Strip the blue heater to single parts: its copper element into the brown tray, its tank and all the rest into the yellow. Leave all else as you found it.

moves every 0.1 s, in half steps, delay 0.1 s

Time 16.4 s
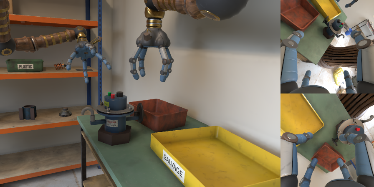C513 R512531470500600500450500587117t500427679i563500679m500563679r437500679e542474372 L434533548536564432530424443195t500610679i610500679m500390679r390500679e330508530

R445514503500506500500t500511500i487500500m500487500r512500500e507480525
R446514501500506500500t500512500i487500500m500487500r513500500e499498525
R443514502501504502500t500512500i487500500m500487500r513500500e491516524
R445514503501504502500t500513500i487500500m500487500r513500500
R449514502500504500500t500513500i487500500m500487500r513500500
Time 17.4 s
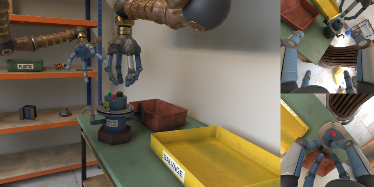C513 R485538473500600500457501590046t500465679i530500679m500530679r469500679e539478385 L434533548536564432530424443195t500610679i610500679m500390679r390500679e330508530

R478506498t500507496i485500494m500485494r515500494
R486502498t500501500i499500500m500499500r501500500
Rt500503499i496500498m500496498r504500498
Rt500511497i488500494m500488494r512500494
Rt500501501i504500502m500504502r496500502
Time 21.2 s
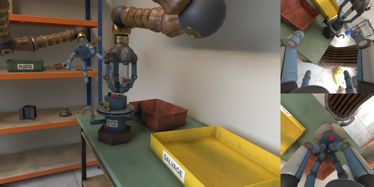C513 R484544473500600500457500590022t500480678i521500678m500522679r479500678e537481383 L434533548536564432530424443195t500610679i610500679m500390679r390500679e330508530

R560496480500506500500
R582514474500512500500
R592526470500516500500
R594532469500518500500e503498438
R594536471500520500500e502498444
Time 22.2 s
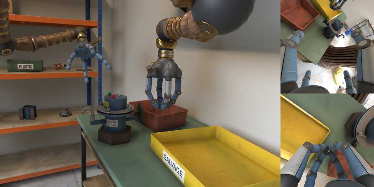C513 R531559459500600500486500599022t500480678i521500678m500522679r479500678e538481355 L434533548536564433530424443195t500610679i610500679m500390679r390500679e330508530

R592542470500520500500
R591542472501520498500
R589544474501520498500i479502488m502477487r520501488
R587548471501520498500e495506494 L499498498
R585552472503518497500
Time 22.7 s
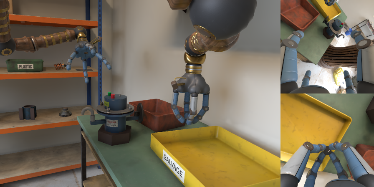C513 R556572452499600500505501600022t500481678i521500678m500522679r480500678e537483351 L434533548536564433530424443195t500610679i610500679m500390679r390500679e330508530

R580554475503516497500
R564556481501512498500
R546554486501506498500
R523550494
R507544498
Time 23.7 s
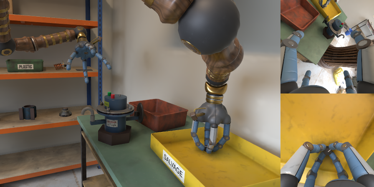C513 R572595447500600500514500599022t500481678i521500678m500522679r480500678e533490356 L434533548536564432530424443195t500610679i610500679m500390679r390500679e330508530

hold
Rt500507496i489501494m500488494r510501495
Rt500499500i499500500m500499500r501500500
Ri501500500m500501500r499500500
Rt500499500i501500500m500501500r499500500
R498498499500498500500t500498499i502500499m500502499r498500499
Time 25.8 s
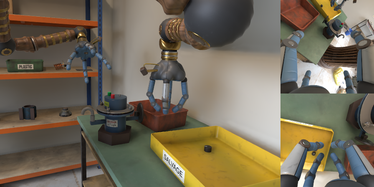C513 R524556452501600501522499598040t500470679i530500679m500530679r470500679e533487348 L434533548536564432530424443195t500610679i610500679m500390679r390500679e330507530

R398466508499506502500
R398466508499504502500
R398466508499504502500e509496548
R398466508499504502500e525472559
R398468508499506502500e530458569
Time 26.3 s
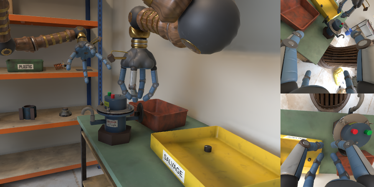C513 R496547455501600501527499596040t500470679i530500679m500530679r470500679e535488359 L434533548536564432530424443195t500610679i610500679m500390679r390500679e330507530

R398470508499506502500e529454579
R396472505499504502500e517466584
R396476505499504502500e507472590
R394484507499504502500e499478596
R398494508499504502500e483502589
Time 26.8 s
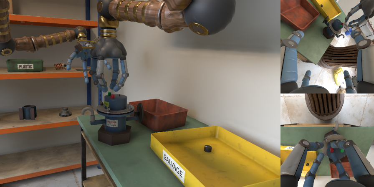C513 R468540458501600500532500595040t500470679i530500679m500530679r470500679e539479383 L434533548536564432530424443195t500610679i610500679m500390679r390500679e330507530

R413512504
R435526502
R461530499
R484526499
R495516496
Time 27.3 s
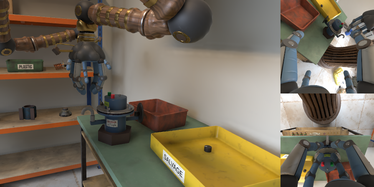C513 R453546459500600499533500594040t500470679i530500679m500530679r470500679e532485393 L434533548536564432530424443195t500610679i610500679m500390679r390500679e330507530

R499506498
hold
hold
R501520496
R501542496
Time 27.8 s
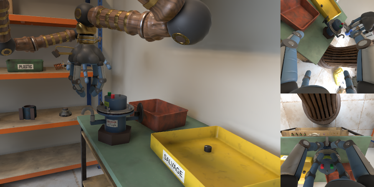C513 R453549459500600500533500594040t500470679i530500679m500530679r470500679e532486392 L434533548536564432530423443195t500610679i610500679m500390679r390500679e330507530

R500556494e495512488
R499560496e495512490
R501552496502500499500
R501538496
R499518498
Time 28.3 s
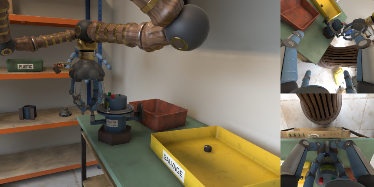C513 R453563459501600500533500594040t500470679i530500679m500530679r470500679e530490389 L434533548536564432530424443195t500610679i610500679m500390679r390500679e330507530

R499504498
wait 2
Rt500504500i495500500m500496500r505500500
hold
Rt500504500i495500500m500496500r505500500
Rt500504500i495500500m500495500r505500500
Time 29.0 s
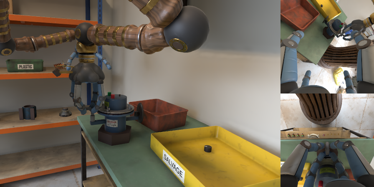C513 R453564459500600500533499594033t500474679i526500679m500526679r474500679e530490389 L434533548536564432530424443195t500610679i610500679m500390679r390500679e330507530

Rt500504500i495500500r505500500
Rt500504500i495500500m500495500r505500500
Rt500504500i494500500m500495500r505500500
Rt500504500i499500499m500495500r505500500
Rt500499500i500500499m500498500r501500500
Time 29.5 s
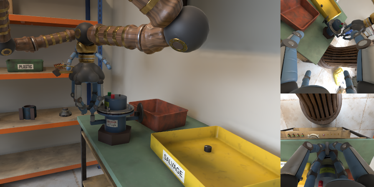C513 R453564459500600500533499594022t500479679i522500680m500521680r480500680e530490389 L434533548536564432530424443195t500610679i610500679m500390679r390500679e330507530

Rt500505497i490500495m500492496r509500495
Rt500510494i481500490m500484490r517500490
Rt500515491i476500486m499478486r522501486
Rt500514492i479498488
Rt500513493i481496489m498481489
R499488498i482495490m497482489r519503489
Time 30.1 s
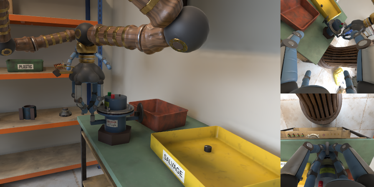C513 R453564459501600500533500594017t500482677i517503677m502518677r483498677e530491389 L434533548536564432530424443195t500610679i610500679m500390679r390500679e330507530

R499474496i482494490
R499462496499498502500r518504489
R501458496
R503446497i482492490m496482490r518506490
R509424496502502501500e517472505
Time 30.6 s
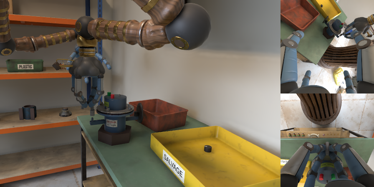C513 R453556459500600500532500595017t500482677i517503677m502517677r484498677e531488390 L434533548536564432530424443195t500610679i610500679m500390679r390500679e330507530

R524410495508504502500e527464487
R543408489511506505500e534462456
R567422486513506506500i482491490m495482490r518507489
R590446484515508506500
R603472482516508509500i482490489m494482489r518508489
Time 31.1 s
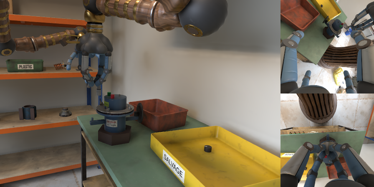C513 R464534457496599509536493593017t500481678i517502678m502517677r484498677e540478373 L434533548536564432530423443195t500610679i610500679m500390679r390500679e330508530

R606494481516508509500
R605512482517508507500e493490358
R605524482519508506500t500513492i482489489r518509489e479496365
R605530482519510506500e468502374
R605536482519510506500i482488489m493483489e461508389
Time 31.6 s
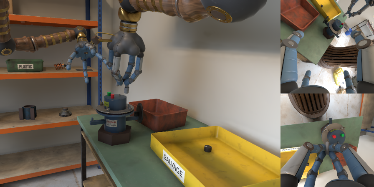C513 R493535453490596526544481588017t500481678i517502678m502517677r484498677e537477335 L434533548536564432530423443195t500610679i610500679m500390679r390500679e330507530

R605540482519508506500e457510402
R603542482519508506500e455514418
R601540483520510504500i483487489m492483490r518510489e455516431
R601540483520510504500
R601540481520510504500
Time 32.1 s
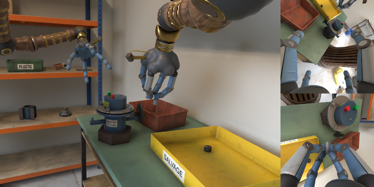C513 R522546450488589543552469579017t500481678i517501678m502517677r484498677e525480314 L434533548536564433530424443195t500610679i610500679m500390679r390500679e330507530

R603540484520510504500
R603540484520508504500m491483490r518511489
R601540483520508502500
R600542485520510502500
R600542485518510501500
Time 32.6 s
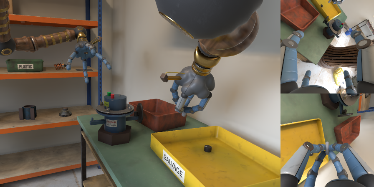C513 R550557446489580559559458568017t500481677i517501678m502517677r484498677e517487309 L435533548536565433530424443195t500610679i610500679m500390679r390500679e330507530

R598544485518510501500e488534521
R598546485520510502500t501514492m490483490r518512489
R596550486518510501500
R593554487515508500500
R584556489510506501500
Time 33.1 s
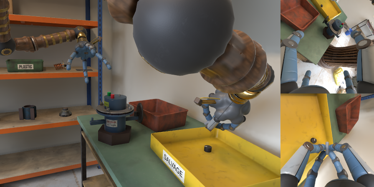C513 R578570442492568573566448555017t500481677i517501678m502517677r484498678e514498319 L435533547536565433530424443195t500610679i610500679m500390679r390500679e330507530

R571558491506504500500
R549554495504504499500e517512557
R525542499t501514492m489483489r518513488
R508534500
R500534500
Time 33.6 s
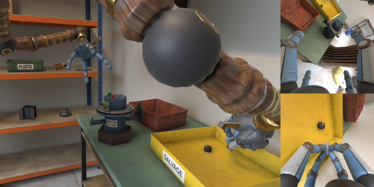C513 R593584441493564577567446551017t500481677i517501678m502518677r484499677e517502332 L435533548536565433530424443195t500610679i610500679m500390679r390500679e330507530

R498528501
R498514501
hold
Rt501514492m488483490
hold
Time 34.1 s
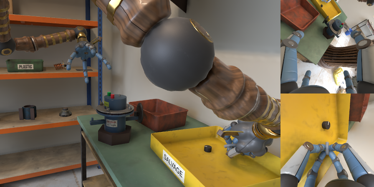C513 R593589441494564577567446551017t500481677i517501678m501518677r484499677e516504334 L435533548536564433530424443195t500610679i610500679m500390679r390500679e330507530

hold
hold
R498498501
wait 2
Rt501514492i483487490m487482489
hold
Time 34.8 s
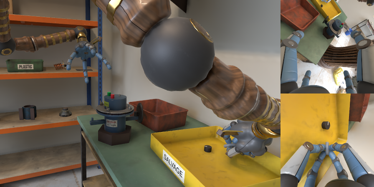C513 R593589441494564577567446551017t500481677i517501678m501518677r483499677e516504334 L434533548536564433530424443195t500610679i610500679m500390679r390500679e330507530

Rt501512494i486493492m493485492r516507491
Rt500504498i495496497m496494497r506504497
Rt500499500i501500500m500501500r499500500
Ri501499500m500501500
Rt500498500i502499500m500502500r498501500
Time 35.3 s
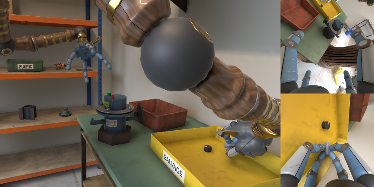C513 R593589441494564577567446551020t500480678i519503678m502519678r482497678e516504334 L434533548536564433530424443195t500610679i610500679m500390679r390500679e330507530

Rt500498500i502499500m499502500r498501500
Rt500495500i506498500m499506500r493502500
Rt500492500i510498500m498508500r490502500
Ri508498501m499507501r492502501
Rt500497501i505499501m499505501r495501501
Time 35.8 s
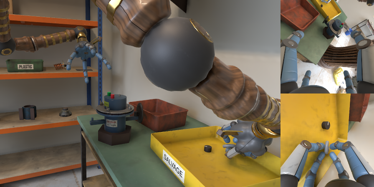C513 R593589441494564577567446551036t500472678i527501678m501526678r473500678e516504334 L434533548536564433530424443195t500610679i610500679m500390679r390500679e330507530

R499496496
R498482485
R500464473
R496454470499500498500e500482458
R490450478498502499500e500480456
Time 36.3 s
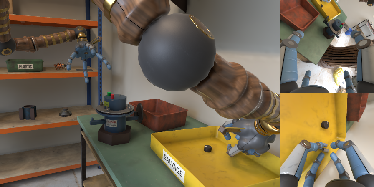C513 R592583437495565576567446551038t500471679i528500679m500528678r472500678e515502327 L435533548536564432530424443195t500610679i610500679m500390679r390500679e330507530

R471446500494508500500e495480451
R448444522489514501500e493474446
R436450534485518500500e497470453
R436462534483522501500e493488473
R436470534482524503500e479518494
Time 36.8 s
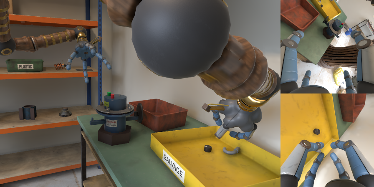C513 R580570442505573568574451546038t500471679i528500679m500529678r472500678e513496314 L434533547536564432530424443195t500610679i610500679m500390679r390500679e330507530

R438472534482526503500e479528508
R436472536480528505500
R431474538480530505500
R420474546477534508500
R412472552474538511500
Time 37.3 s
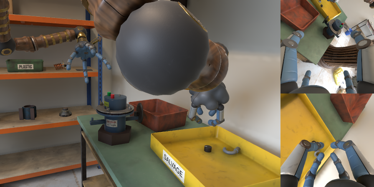C513 R562563452518584550587462532038t500471679i529500679m500529678r472500678e509503320 L434533547536565433530424443195t500610679i610500679m500390679r390500679e330507530

R408472552471540513500e524526596
R408474552473540513500e529522608
R410474551475538516500e525518615
R413478548476536518500e519516622
R413478548478536519500e514510623
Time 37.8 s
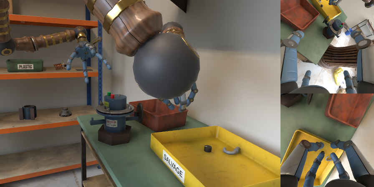C513 R539556465519596523598479504038t500471679i529500679m500529678r472500678e514509347 L434533548536565432530424443195t500610679i610500679m500390679r390500679e330507530

R411478547480536519500e528490618
R411476549481536522500e538472613
R411474549483536524500e542456608
R413476548486532521500e546444592
R421476542492522514500e549434577
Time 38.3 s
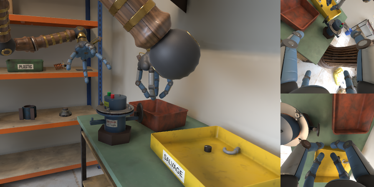C513 R514550479505600502596496473038t500472679i529500679m500529678r472500678e524502376 L434533548536564432530424443195t500610679i610500679m500390679r390500679e330507530

R437482532495512509500e540440555
R457486521e531450538
R477492508e519470520
R492496500501500504500e508488507
hold
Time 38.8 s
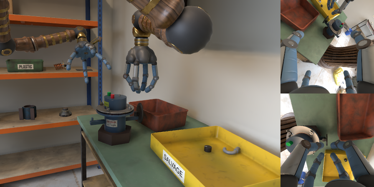C513 R504547484501600500595499468038t500472679i529500679m500529678r472500678e531491385 L434533548536564432530424443195t500610679i610500679m500390679r390500679e330508530

hold
hold
R499500498
hold
R499502496
hold
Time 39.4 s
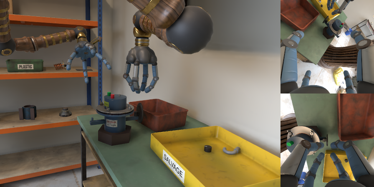C513 R504547484500600500595500468038t500472679i529500679m500529678r472500678e531491384 L434533548536564432530424443195t500610679i610500679m500390679r390500679e330508530

hold
hold
R499522498
R499546498
R499562498502498501500
R501564498e487518494
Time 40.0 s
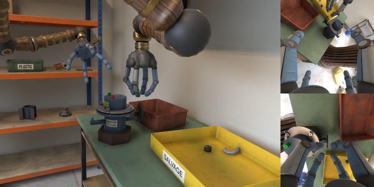C513 R504554484500600500595500468038t500472679i529500679m500529678r472500678e528495383 L434533548536564432530424443195t500610679i610500679m500390679r390500679e330508530

R501556498e490512497
R501542498
R499522498
hold
hold
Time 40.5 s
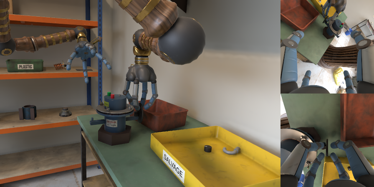C513 R504566484500600500595500469038t500472679i529500679m500529678r472500678e526498382 L434533548536564432530424443195t500610679i610500679m500390679r390500679e330507530

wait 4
R501496496
hold
hold
hold
Rt500505500i495500500m500496500r504500500
hold
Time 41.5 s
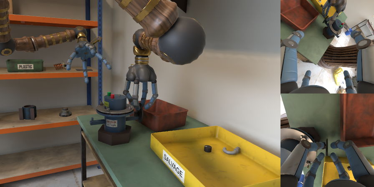C513 R504565484500600500595500469038t500472679i529500679m500529678r472500679e526498382 L434533548536564432530424443195t500610679i610500679m500390679r390500679e330507530

Rt500505500i495500500m500496500r504500500
Rt500505500i495500500m500496500r505500500
Rt500505500i495500500m500496500
Rt500505500i495500500m500496500r505500500
Rt500506500i494500500m500495500r505500500
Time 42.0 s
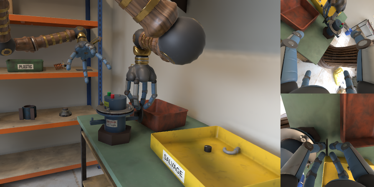C513 R504565484500600500595500469023t500480679i521500679m500523679r478500679e526498382 L434533548536564432530424443195t500610679i610500679m500390679r390500679e330507530

Rt500501500i494500500m500495500r505500500
Ri494500500m500495500r505500500
Rt500499499i494500500m500495500r501500500
Ri494500499m500495500
Ri494500499m500495500
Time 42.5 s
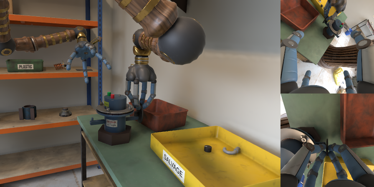C513 R504565484500600500595500469016t500481679i513500680m500516679r482499680e526498382 L434533548536564432530424443195t500610679i610500679m500390679r390500679e330507530

Ri494500499m500495500
Rm500494499
Ri495500499m500493499
Rt500502499i496500498m500497498r503501498
Rt500507496i488500493m501489493r511501494
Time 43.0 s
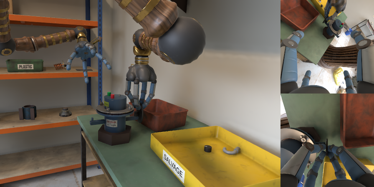C513 R504565484500600500595500469012t500481679i510499681m499511680r481499680e526498382 L434533548536564432530424443195t500610679i610500679m500390679r390500679e330507530

Rt500513493i480501487m501482487r519501489
Rt500515491i475501483m501477484r523501486
Rt500514492i476501484m502478486r521502488
Rt500509495i483501489m502485491r512503493
Ri483500489r511504494
R499488498
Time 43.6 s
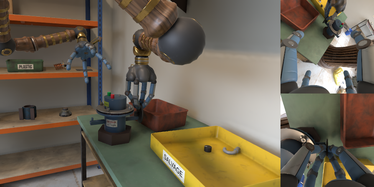C513 R504566484500600500595500469007t500483678i508500679m498510678r486497677e526498382 L434533548536564432530424443195t500610679i610500679m500390679r390500679e330507530

R499474498
R501462498t500510495m502484490r513505493
R503456497t500511493i480501487m502482488r515505491
R517462490501500496500t500509496i483500490m502485491r511505494e517478499
R547468482502498492500i483500489
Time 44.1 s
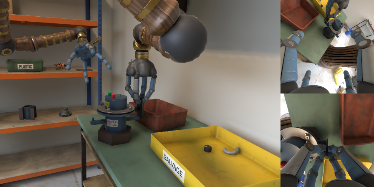C513 R505558484501600501595500469007t500484677i508500679m498510678r486498677e529495381 L434533548536564432530424443195t500610679i610500679m500390679r390500679e330507530

R576476474506494485500t500508496
R592486468513492477500i482499489e525476441
R602492465517492471500e523476428
R604496463517490470500e516480421
R602502465519490470500t500509495i481499488m502483490r512505494e509484419
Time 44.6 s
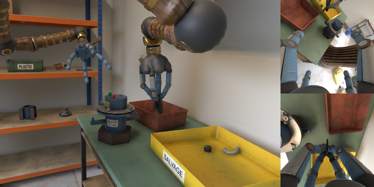C513 R529554477519597511595484474007t500484678i509500679m498510678r486498677e534488364 L435533548536564432530423443195t500610679i610500679m500390679r390500679e330507530

R602506465519490470500t500511494i478499486m502481489r514506493e504488416
R602510465519490470500t500512493i476498484m502479487r516506491e495492415
R602516463521490471500t500513492i475498483m501478485r516506490e487498415
R600526464521490471500e480506419
R597540466523490471500e470516425
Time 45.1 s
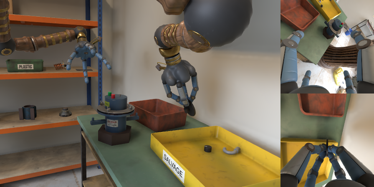C513 R558556469543585530590463478006t500484678i509500679m499510678r486498678e532487341 L434533548536564432530423443195t500610679i610500679m500390679r390500679e330508530

R588556469523490471500e458532436
R574574474523492471500e445550451
R552586480519492476500e444558471
R527588487513494485500e450556494
R510578493508498494500t501512493i474497482r515507491e460548507
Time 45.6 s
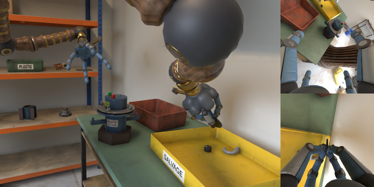C513 R578574463558566548581446477006t500485678i508500679m499510678r486498677e520498331 L434533548536565433530424443195t500610679i610500679m500390679r390500679e330507530

R501560498e473536515
R499538498e484522512
hold
R499502498t501509494i477497484m501481488r511507493
Rt501507496i480497487m501485491r508508496
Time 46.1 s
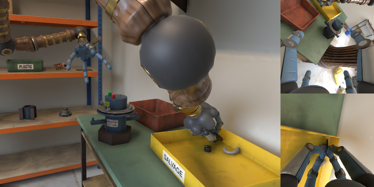C513 R579586463558564550581446476006t500485678i508500679m499510678r486498677e516503332 L434533548536564432530424443195t500610679i610500679m500390679r390500679e330507530

Rt501507496
Rt500504498i490498494m501492496r505504498
Rt500501500i499500500m500499500r501500500
Rt500499500i501500500m500501500r500500499
Ri501500499m500501499r499500499
